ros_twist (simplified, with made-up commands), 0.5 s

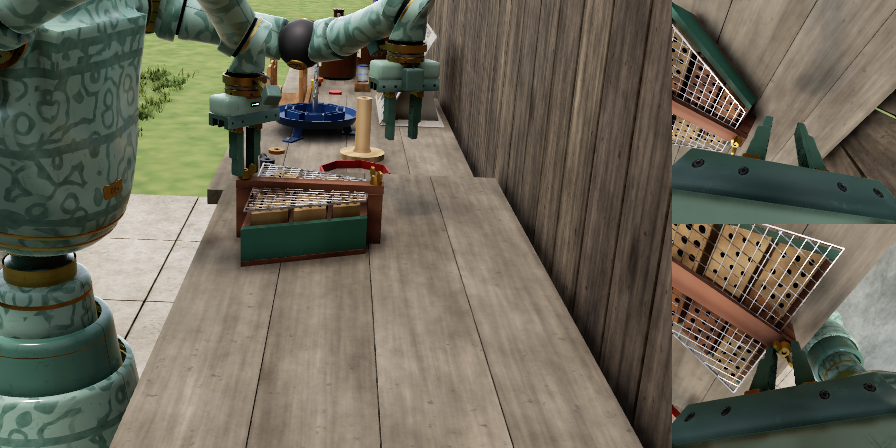R 381 30 118, 0 0 -100, -44 -90 0, 21. L 601 196 162, 1 -1 -100, 81 59 0, 32. Base. Camera 911 -1284 518, -26 91 -33, 96 29 4

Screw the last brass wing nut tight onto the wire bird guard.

right_twist: {linear: {x: -0.001, y: -0.001, z: 0.001}, angular: {x: 0.00, y: 0.00, z: 0.62}}
right_gripper: {position: 0.048}
left_twist: {linear: {x: 0.000, y: 0.000, z: 0.000}, angular: {x: 0.00, y: 0.00, z: 0.00}}
left_gripper: {position: 0.032}
cmd_vel: {linear: {x: 0.000, y: 0.000}, angular: {z: 0.000}}
